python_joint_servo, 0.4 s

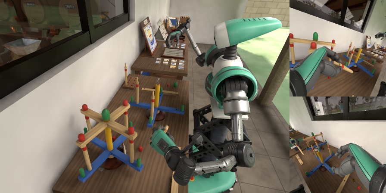R joints 25 58 28 118 113 -90 30, 371 -259 396, -15 71 -69, 92 35 16, 38, tips 15 21 124, 24 73 125, 7 73 125, -10 40 66, -21 39 60. L joints -8 48 52 88 126 -100 -15, 332 457 248, -4 -86 -52, -90 26 -36, 9, tips 15 -34 124, 24 -57 125, 6 -60 125, -10 -43 56, -22 -42 51. Torso joints 249. Base. Camera 317 978 774, 17 -81 -56, -98 -22 2
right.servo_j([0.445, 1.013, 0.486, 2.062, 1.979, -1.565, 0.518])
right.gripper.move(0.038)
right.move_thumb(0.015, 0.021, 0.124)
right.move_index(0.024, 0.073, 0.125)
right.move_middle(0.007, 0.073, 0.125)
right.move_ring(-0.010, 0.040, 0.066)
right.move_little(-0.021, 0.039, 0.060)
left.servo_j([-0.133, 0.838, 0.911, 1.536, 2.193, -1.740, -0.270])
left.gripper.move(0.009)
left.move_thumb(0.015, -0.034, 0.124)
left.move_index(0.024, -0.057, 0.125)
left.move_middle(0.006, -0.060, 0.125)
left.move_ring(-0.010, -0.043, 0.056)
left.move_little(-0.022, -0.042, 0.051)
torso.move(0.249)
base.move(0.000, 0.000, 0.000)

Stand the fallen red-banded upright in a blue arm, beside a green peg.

right.servo_j([0.323, 0.906, 0.544, 2.099, 1.905, -1.601, 0.378])
right.move_thumb(0.015, 0.021, 0.125)
left.servo_j([-0.134, 0.838, 0.912, 1.537, 2.193, -1.740, -0.269])
left.gripper.move(0.000)
left.move_thumb(0.016, -0.044, 0.121)
left.move_index(0.023, -0.053, 0.124)
left.move_middle(0.006, -0.053, 0.122)
left.move_little(-0.021, -0.042, 0.051)
